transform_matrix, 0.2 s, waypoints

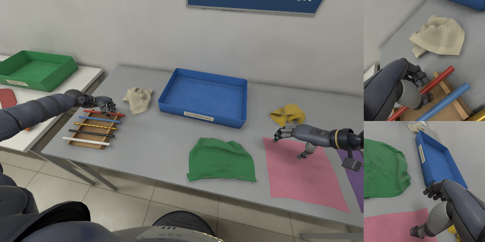R 458 -342 133, 5 6 -100, 60 80 8, 80, tips 15 0 124, 21 94 125, 4 94 125, -12 95 121, -28 95 107. L 578 489 33, -1 0 -100, -99 11 1, 22, tips 15 -28 125, 21 -65 125, 4 -64 125, -12 -65 122, -28 -66 110. Base. Head 10 52. Camera 125 14 641, 60 11 -79, 17 -98 0
right matrix: -0.798 0.600 0.050 0.458 0.602 0.796 0.064 -0.342 -0.001 0.081 -0.997 0.133; gripper: 0.080; thumb: 0.015 0.000 0.124; index: 0.021 0.094 0.125; middle: 0.004 0.094 0.125; ring: -0.012 0.095 0.121; little: -0.028 0.095 0.107
left matrix: -0.114 -0.993 -0.011 0.578 -0.993 0.114 0.001 0.489 0.000 0.011 -1.000 0.033; gripper: 0.022; thumb: 0.015 -0.028 0.125; index: 0.021 -0.065 0.125; middle: 0.004 -0.064 0.125; ring: -0.012 -0.065 0.122; little: -0.028 -0.066 0.110
base: 0.000 0.000 0.000
head: 0.175 0.909

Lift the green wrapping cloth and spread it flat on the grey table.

right matrix: -0.798 0.600 0.050 0.458 0.602 0.795 0.065 -0.343 -0.001 0.082 -0.997 0.133; thumb: 0.015 -0.001 0.124
left matrix: -0.114 -0.993 -0.010 0.578 -0.994 0.114 0.002 0.489 -0.001 0.010 -1.000 0.034; thumb: 0.015 -0.028 0.124; index: 0.021 -0.065 0.126; middle: 0.004 -0.064 0.126; little: -0.028 -0.067 0.110
head: 0.177 0.909
